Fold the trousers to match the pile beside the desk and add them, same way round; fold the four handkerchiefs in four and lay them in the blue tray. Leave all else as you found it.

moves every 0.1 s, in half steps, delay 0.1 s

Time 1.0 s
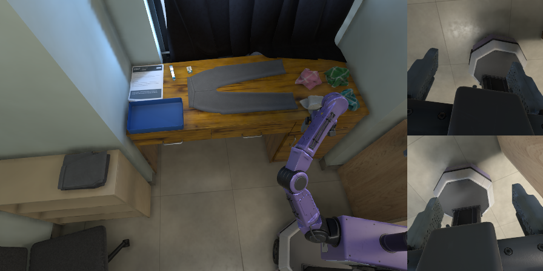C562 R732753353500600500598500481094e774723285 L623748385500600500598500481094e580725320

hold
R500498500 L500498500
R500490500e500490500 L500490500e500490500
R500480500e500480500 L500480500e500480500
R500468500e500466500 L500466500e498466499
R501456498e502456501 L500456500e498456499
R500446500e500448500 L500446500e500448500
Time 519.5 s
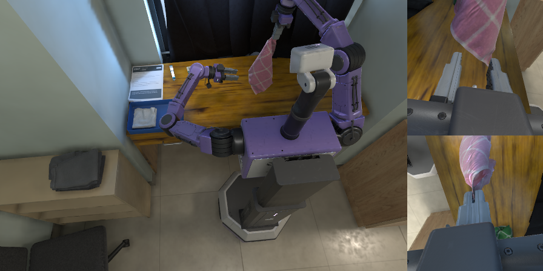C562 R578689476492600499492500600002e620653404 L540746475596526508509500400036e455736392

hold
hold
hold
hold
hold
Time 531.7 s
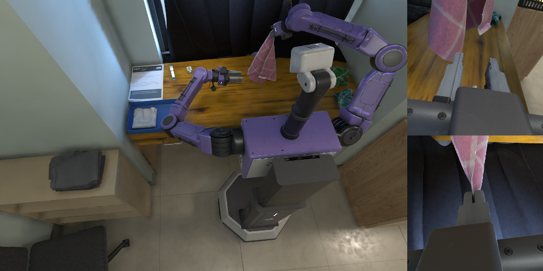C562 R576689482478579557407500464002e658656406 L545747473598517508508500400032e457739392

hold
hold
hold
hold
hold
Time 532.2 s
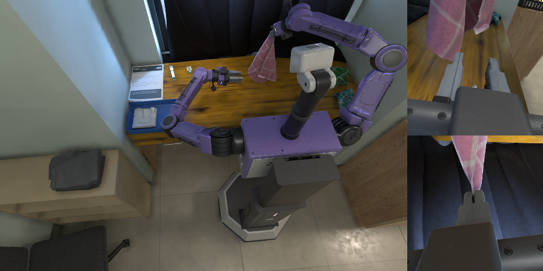C562 R576689482478579557407500464002e658656406 L545747473598517508508500400032e457739392

hold
hold
hold
hold
hold
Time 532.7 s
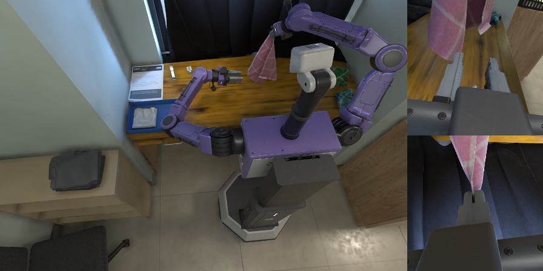C562 R576689482478579557407500464002e658656406 L545747473598517508508500400032e457739392

hold
hold
hold
hold
hold
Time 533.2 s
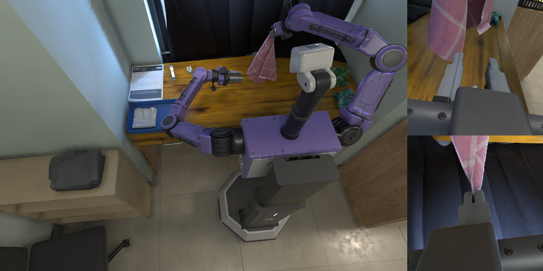C562 R576689482478579557407500464002e658656406 L545747473598517508508500400032e457739392

hold
hold
hold
hold
hold
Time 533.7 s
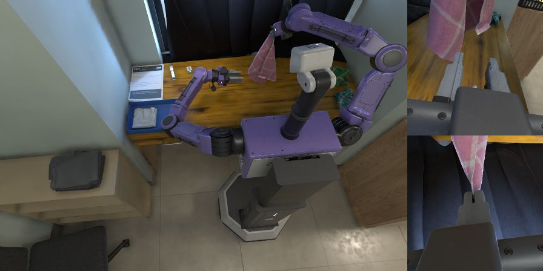C562 R576689482478579557407500464002e658656406 L545747473598517508508500400032e457739392

hold
hold
hold
hold
hold
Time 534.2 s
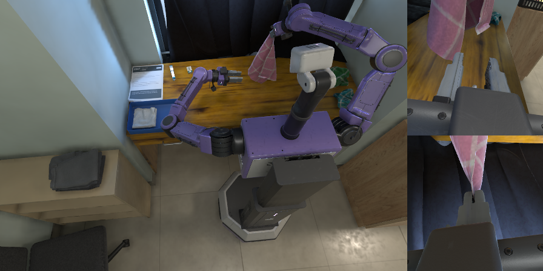C562 R576689482478579557407500464002e658656406 L545747473598517508508500400032e457739392

hold
hold
hold
hold
hold
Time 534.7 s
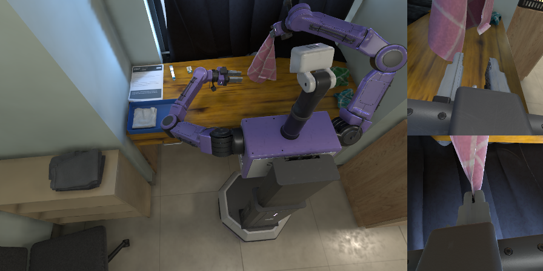C562 R576689482478579557407500464002e658656406 L545747473598517508508500400032e457739392

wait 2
L519500500501500498497
L540500501501500496500
L555500499499500496500
L559500501499500496500
L559498501500500494500
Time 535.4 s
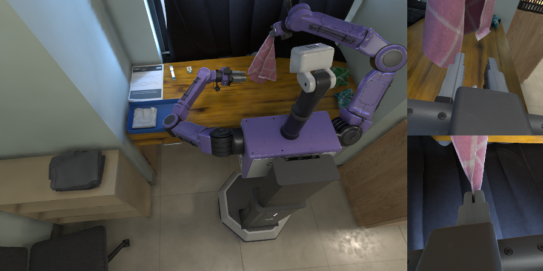C562 R576689482478579557407500464002e658656406 L552748473599515508508500400029e458740394

L554498501e524520516
L538500500501500496500
hold
L506500500
hold
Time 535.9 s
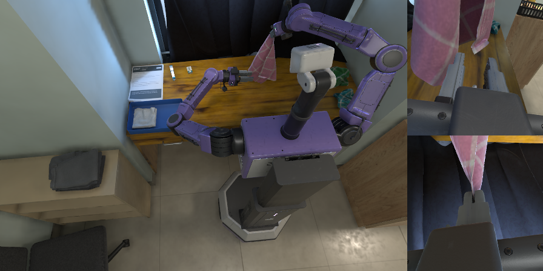C562 R576689482478579557407500464002e658656406 L560747473599512507508500400029e463744397

hold
hold
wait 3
L511500497500502500503
L525502496501504498500
L534502494501506496500
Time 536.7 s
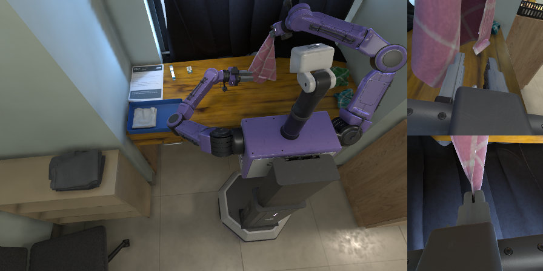C562 R576689482478579557407500464002e658656406 L561747473599512507507500400032e463744398

L535502495499508496500
L535502497499508497500
L535500497500510500500
L534500499500510500500
L530498499500508500500
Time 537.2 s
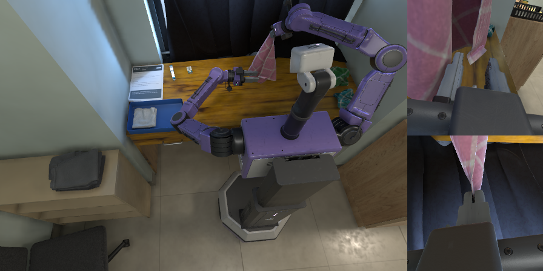C562 R576689482478579557407500464002e658656406 L569748472599510501501500400032e468745402

L522500499
hold
hold
hold
L500500500500500500468
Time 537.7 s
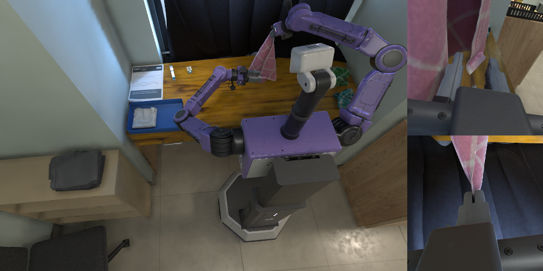C562 R576689482478579557407500464002e658656406 L572748472599510498498500400032e470745404

L502500501
L502500501502502501500
L504500501
hold
hold
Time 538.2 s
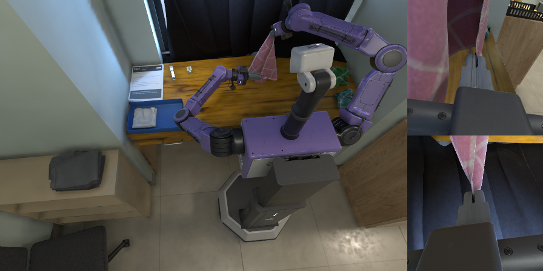C562 R576689482478579557407500464002e658656406 L573748472599510497497500400001e471745404

hold
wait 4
R504506499495512503500 L487496500499500510500
R507514498489528507500 L472494501499498521500
R509518499487538508500 L460490501499498529500
R508518496487542508500e472486495 L456490500500498532500
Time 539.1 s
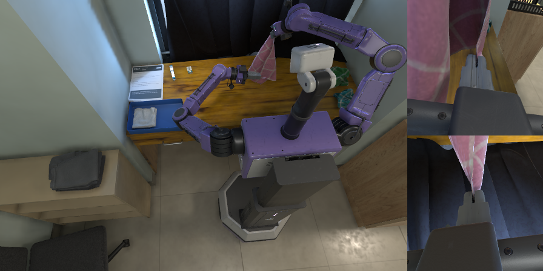C562 R577691482481581556404497473002e657655406 L570747472598517498498500400001e469743404

R509518497487542508500 L456490500500498532500e475454500
R513520498484544510500 L455492502500498532500
R515520501484544510500 L453492501498498531500
R515520501484544510500 L453490501498498531500
R513520498486544510500 L451488503498498531500
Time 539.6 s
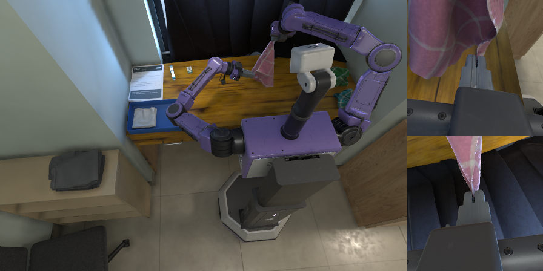C562 R579695482493586551401489505002e651653405 L560745472592539499500499400001e463733404

R515522499486544510500 L451484501500498532500
R515526499487542508500 L451482503500498532500
R515528499485542508500 L451482501500498532500
R513530498485542508500 L451480503498498531500
R513532498484544510500 L451478503498498531500e497462503
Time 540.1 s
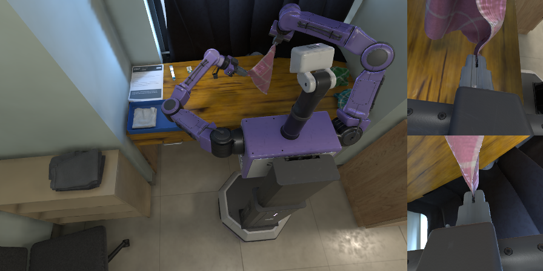C562 R582700482502591542408485537002e645651404 L550742473580559501502499400001e460722403

R511532497486544510500 L453476503498498531500e502464507
R511534497486544510500 L454474504500498532500
R509534497484542510500 L456472504500498532500
R506536496484542510500 L458472505500498532500
R503536497485542508500 L459472503498498531500
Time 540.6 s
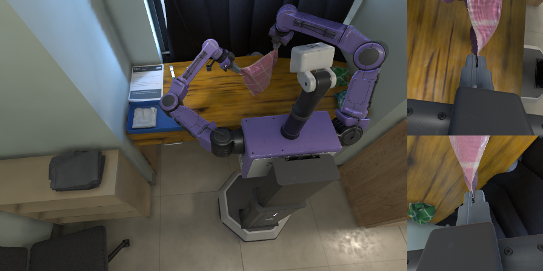C562 R585708481508595529428485568002e639651406 L539736474563578501504498400001e459712404

R501536498487544508500 L461472504498498531500
R499536497485544508500e480516516 L463472504498498531500
R497536497486544510500 L465472505500498532500
R497534497486542510500 L467472504500498532500
R497534497486542510500 L467472504500498532500
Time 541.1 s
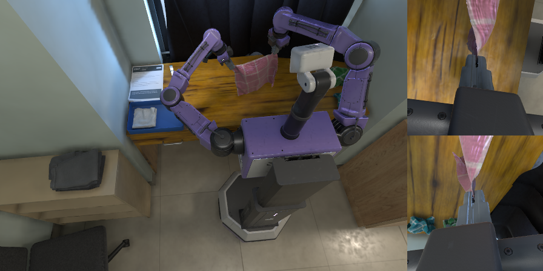C562 R584715481509598517452489587002e635653408 L531731474546589501506499400001e461705406

R495532496484542510500 L467474504500498532500
R494532498484542510500 L465476503500498532500
R494530498484544510500 L467476504500498532500
R496528499487542508500 L467476504499498529500e520470509
R496520499490530505500 L478484503499498521500
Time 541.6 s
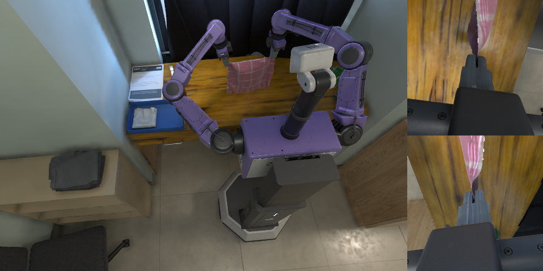C562 R583723480505600502485498599002e631657413 L524725475522597501507500400001e466695408

hold
hold
L498500499499500502500
hold
hold
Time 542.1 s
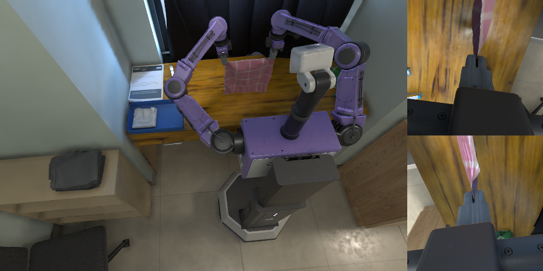C562 R583724480504600500492500600002e631658414 L522724475517598501508500400001e467694408

hold
hold
hold
hold
hold
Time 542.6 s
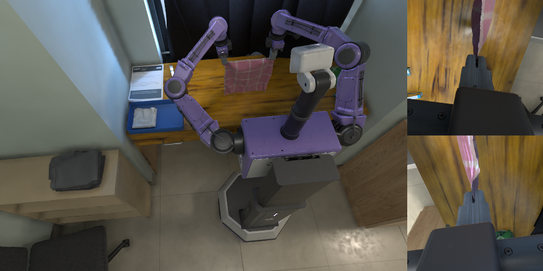C562 R583724480504600500492500600002e631658414 L522724475517599501508500400001e467694409

hold
hold
hold
hold
hold
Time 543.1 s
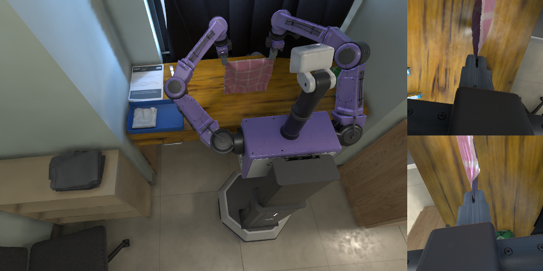C562 R583724480504600500492500600002e631658414 L522724475517599501508500400001e467694409

hold
hold
hold
hold
R501502503 L501500503
R501506515 L499506516
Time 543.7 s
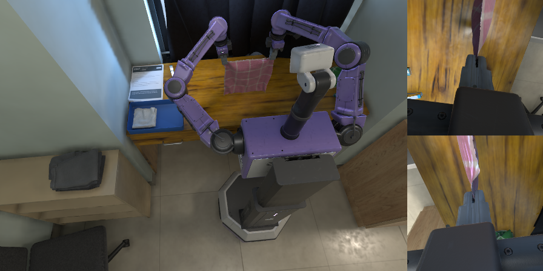C562 R583724480504600500492500600002e631658414 L522724475517599501508500400001e467694409

R502512532 L498512533
R501518547502500501500 L496518545
R501524549 L496524545
R501538522508500503500 L497538520506500500500
R501552490512502502500 L499552489513500500500
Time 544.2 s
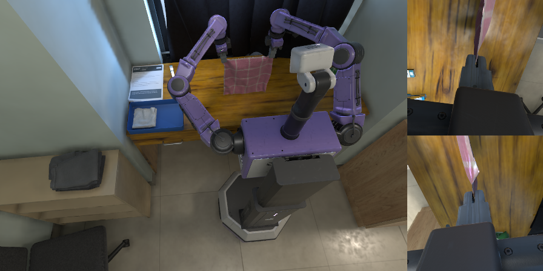C562 R583727488504600500491500600002e628663418 L521727483517599501508499400001e471696412

R502550461516502501500 L501550460516500501500e446538465
R503536446516500501500 L503536446517500499500
R504526442516500501500 L504526442515500501500
R506526443515500501500 L504526444515500501500
R506536439515500501500 L506536439515500501500
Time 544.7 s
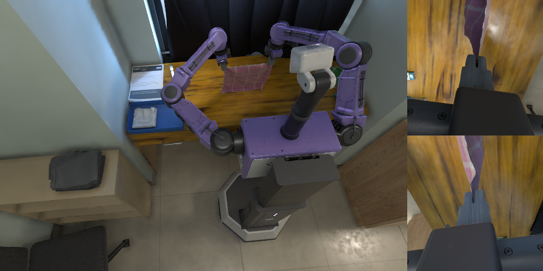C562 R584736479502599512492488599002e633655410 L522736474517598512508511401001e460702404

R506548432512500502500 L506548432513500500500
R504558425512500502500 L506558424513500500500e458530448
R504560423512500502500 L504562423512500502500e461530447
R506562424513500500500 L504562423512500502500e460530443
R506562424513500500500 L506562424512500502500e464528444
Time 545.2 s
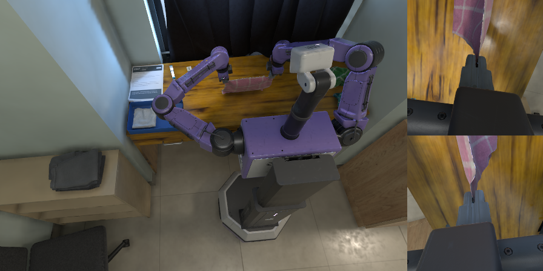C562 R585746466501598520492480598002e633649402 L523746461516596521508520402001e452706395

R506564426 L506562424508500501500
R506564426 L506564426
R507564429502500501500 L504564430
R506564430 L506564430
R504566430 L504564430
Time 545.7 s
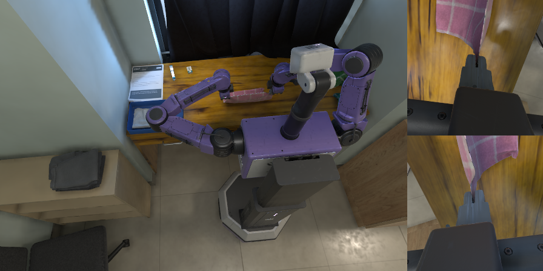C562 R586761449501596526492474596002e624646393 L524761444515595527508526404001e446712382

R504562432 L506560432
R504544451 L504542451
hold
hold
L502502501500500500500
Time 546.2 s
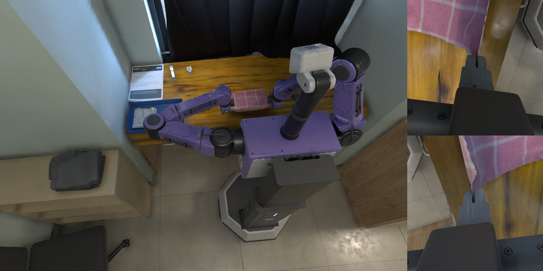C562 R587771438501596527492474596002e616647390 L525770433515595527508526404001e444714377

hold
hold
hold
hold
hold
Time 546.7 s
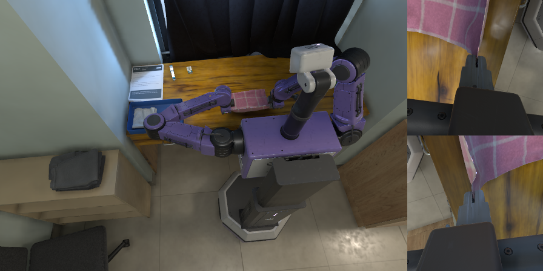C562 R587771438501596526492474596002e616647390 L525770433515595526508526404001e444714377

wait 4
R497474520498500499500 L497474520498500499500
R497448541496500501500 L494448542496500499500
R497426560492502499500 L493428559494500500500e513484538
R498422565492502499500e580500533 L496422564494500500500
R498422565492502499500 L496422564494500500500
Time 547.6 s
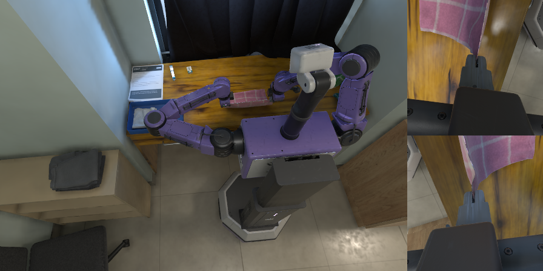C562 R586760447501597523492477597002e627646394 L524760441516596523508522403001e446711382

R494422561494500498500 L494422563494500500500
R494420561494500498500 L494422561494500500500
R496422564492500497500 L496422564494500500500
R495426572490500499500 L495426572492500499500
R496430583489500501500 L494428582490500499500
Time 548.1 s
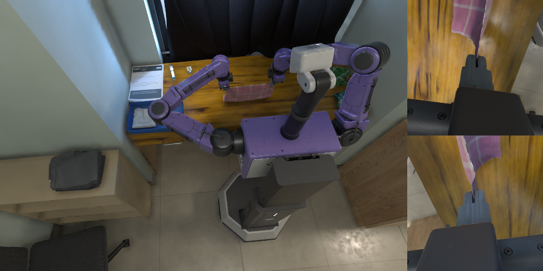C562 R585744460502599517492483598002e636648400 L523744455516597518508517402001e451705392

R494432589487500500500 L494432589488500498500e547472562
R495432591487500500500 L493432590488498498500e554472564
R494432589488500498500 L494432589488498498500
R494436587488500498500 L493436586488500498500
R494454576490500499500 L494452576490500499500
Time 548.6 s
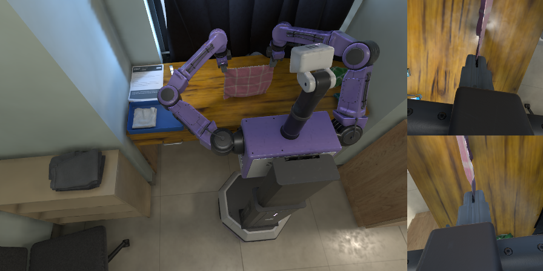C562 R584730477503600508492492599002e635654409 L521731472517598509508508401001e460700403

R496474564492500499500 L496474564494500500500
R497490554 L496490556496498501500
R498494550496500499500 L496494549496498501500
R496496549496502501500 L494494549496500501500e546500532
R497496547494502500500 L495496547496500501500
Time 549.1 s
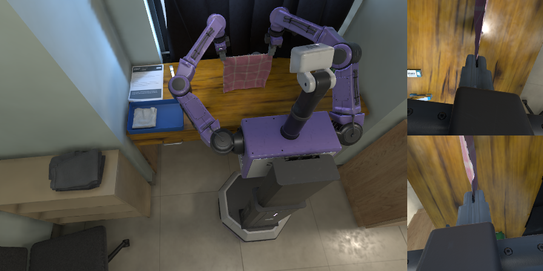C562 R583725492503600502492498600002e626665420 L520725486517598503508502400001e473695414

R497498535 L498498533
R498498518498500499500
L499498504
hold
hold
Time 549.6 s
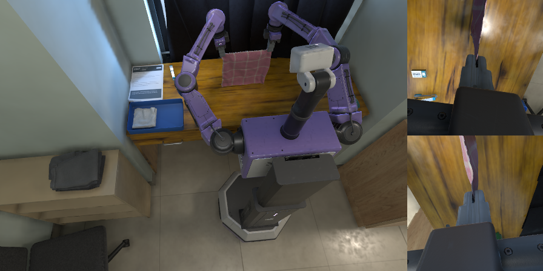C562 R582725496503600500492500600002e623671424 L520725491517598502508501400001e477695416

hold
hold
hold
R501500498 L501500498
hold
